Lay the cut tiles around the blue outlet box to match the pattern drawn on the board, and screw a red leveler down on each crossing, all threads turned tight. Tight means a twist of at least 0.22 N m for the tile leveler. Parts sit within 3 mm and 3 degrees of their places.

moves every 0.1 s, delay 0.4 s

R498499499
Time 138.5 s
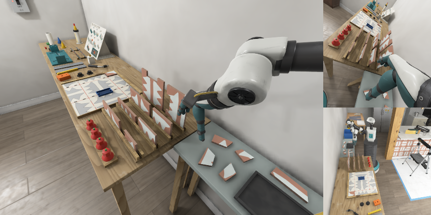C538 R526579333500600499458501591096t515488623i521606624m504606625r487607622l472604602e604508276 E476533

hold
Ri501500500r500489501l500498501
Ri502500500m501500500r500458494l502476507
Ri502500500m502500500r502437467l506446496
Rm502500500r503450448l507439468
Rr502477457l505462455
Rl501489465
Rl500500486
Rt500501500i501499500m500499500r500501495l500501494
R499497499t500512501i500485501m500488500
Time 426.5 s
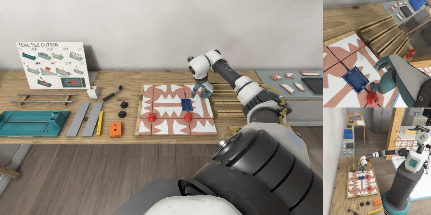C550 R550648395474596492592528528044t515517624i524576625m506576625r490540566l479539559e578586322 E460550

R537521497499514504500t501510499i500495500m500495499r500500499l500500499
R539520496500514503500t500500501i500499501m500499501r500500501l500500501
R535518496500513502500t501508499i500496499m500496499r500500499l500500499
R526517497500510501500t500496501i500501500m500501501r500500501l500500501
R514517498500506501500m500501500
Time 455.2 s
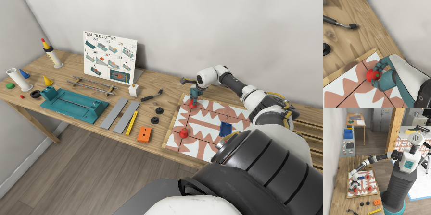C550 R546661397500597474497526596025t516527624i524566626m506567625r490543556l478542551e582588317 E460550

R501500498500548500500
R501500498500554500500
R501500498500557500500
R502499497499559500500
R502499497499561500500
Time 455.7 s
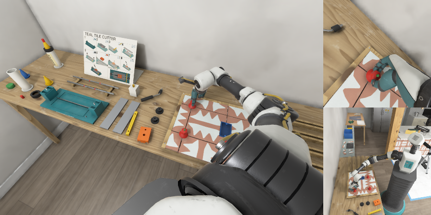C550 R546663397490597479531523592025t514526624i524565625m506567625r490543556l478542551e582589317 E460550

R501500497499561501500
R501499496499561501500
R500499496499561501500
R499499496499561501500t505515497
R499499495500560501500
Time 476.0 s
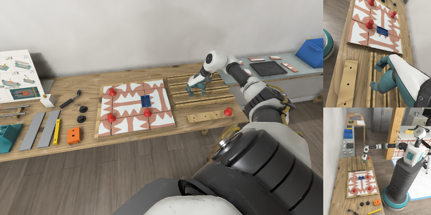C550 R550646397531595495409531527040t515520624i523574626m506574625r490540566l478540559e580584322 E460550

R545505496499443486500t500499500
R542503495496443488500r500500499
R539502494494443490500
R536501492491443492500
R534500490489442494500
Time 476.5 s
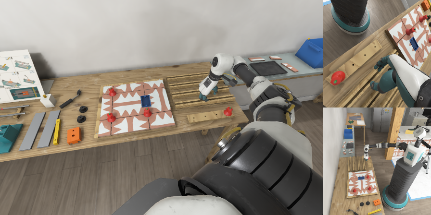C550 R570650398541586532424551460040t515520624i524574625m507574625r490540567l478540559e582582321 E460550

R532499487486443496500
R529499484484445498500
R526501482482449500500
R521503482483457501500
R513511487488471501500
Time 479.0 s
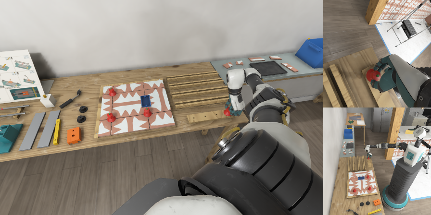C550 R598667387482596520563527427029t515525624i524568626m506569625r490540566l478540559e580584322 E460550

Rt501514497i499493498m500495498r500500497
R499498498500501500500r500500497l501500497
Rt501513497i499492498m500494498r500500497
Rr500500497l500500498
Rr500500497l500500498
R499492498r500500497l500500498
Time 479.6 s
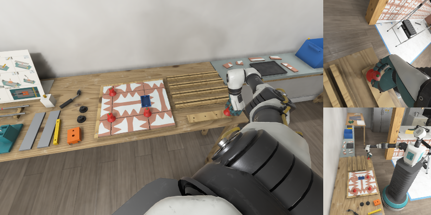C550 R598667387482596520563527427026t515526624i524567626m506567625r490540564l479540558e580584322 E460550

R499482498
R497473500501496501500r500501497l500501498
R491469504501489502500
R482475509501477505500
R472486514502464507500t502513497r499501499l500501498
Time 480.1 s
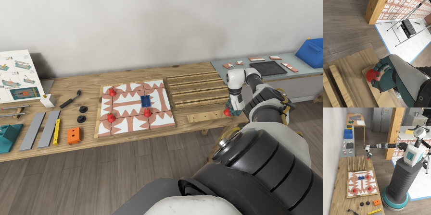C550 R598666387482596520563527427025t515526624i524566625m507567625r490540560l479540554e580584322 E460550

R465496516502454508500
R462498515502450507500
R460497513502448506500r500502499
R460496510503448504500
R460495508503448503500
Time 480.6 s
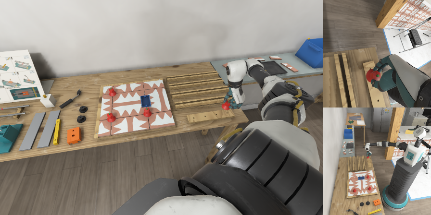C550 R591656391471594515579533449025t515526624i524566625m507567625r490541557l479541552e586577320 E460550

R461495505503448501500
R461495504504448500500
R462494502505448498500
R464494500506450497500
R467494499506453496500
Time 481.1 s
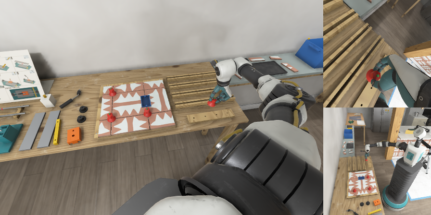C550 R572655396461591486586541529025t515526624i524566625m507567625r490543556l478542551e586578319 E460550

R472494498506460496500
R478494499505469497500
R486495499504480498500
R493497499502490499500
hold
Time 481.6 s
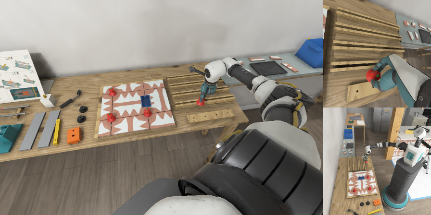C550 R555653396486594469532534588025t515526624i524566625m507567625r490543556l478542551e587579319 E460550

hold
B501500501
B506498508
B515496522
B526494538
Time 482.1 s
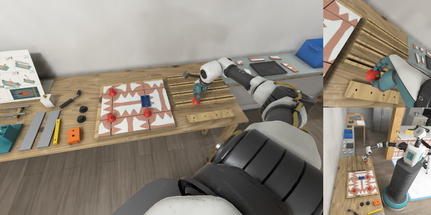C550 R549652396499596472504528596025t515526624i524566625m507567625r490543556l478542551e587579318 E460550

B535492552
B542490561
B545490565
B545490565
B541491559
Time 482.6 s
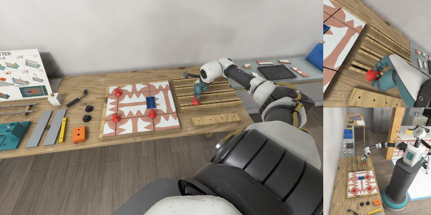C550 R549651397499596472504528596025t515526624i524566625m507567625r490543556l478542551e585580321 E460550

B533493548
B525495536
B513497520
hold
hold
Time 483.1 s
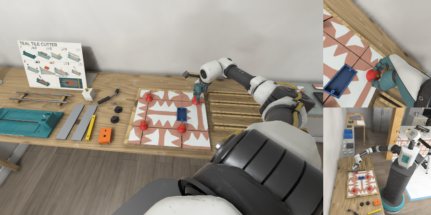C550 R549652395499596472504528596025t515526624i524566625m507567625r490543556l478542551e587579316 E460550

hold
hold
hold
hold
hold
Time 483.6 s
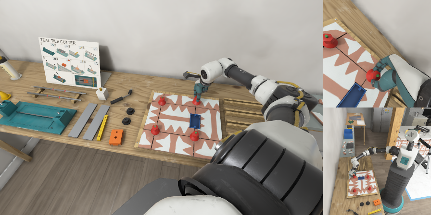C550 R550652395499596472504528596025t515526624i524566625m507567625r490543556l478542551e588578318 E460550

hold
hold
R500505498500498500500
R500512499500496500500
R501517498500495500500
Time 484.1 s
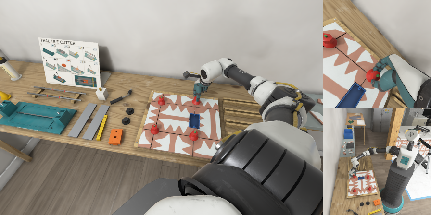C550 R549652396499596472504528596025t515526624i524566625m507567625r490543556l478542551e587579318 E460550

R500515498500495500500
R500510498
R499503499
R499498499501500500500
hold
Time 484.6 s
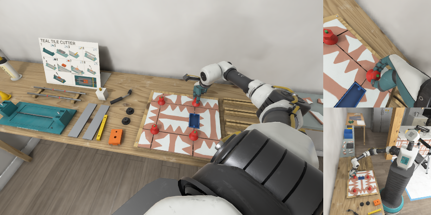C550 R550656396500596472500528596025t515526624i524566625m507567625r490543556l478542551e586583318 E460550

hold
hold
hold
hold
R499498500
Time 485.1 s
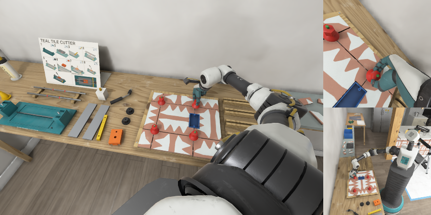C550 R550659396501596472497528596025t515526624i524566625m507567625r490543556l478542551e585585317 E460550

hold
R499498500
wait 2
Rt501513497i500493499m499494498
R499500499
R499504499501500500500
R499507500502500501500
R499507500503500501500
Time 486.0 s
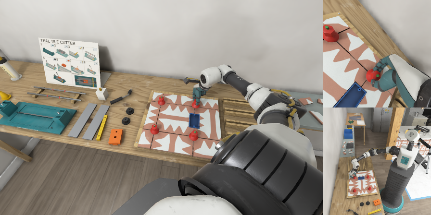C550 R550659396500596472497528596025t515526624i524566625m507567625r490543556l478542551e585585317 E460550

R500505499502509501500
R501502499501526500500
R502500499500539500500
R502500498500548500500
R502500498500553500500
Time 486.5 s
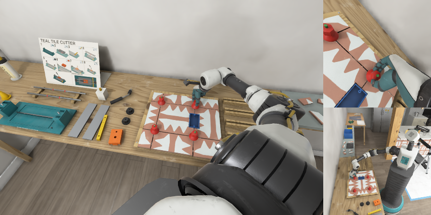C550 R550662396499597474497526597025t515526624i525566626m506567625r490543556l478542551e584586316 E460550

R502500498500557499500
R502500497499559500500
R502500496499561500500
R502499496499561500500t504514497
R501499496499562500500
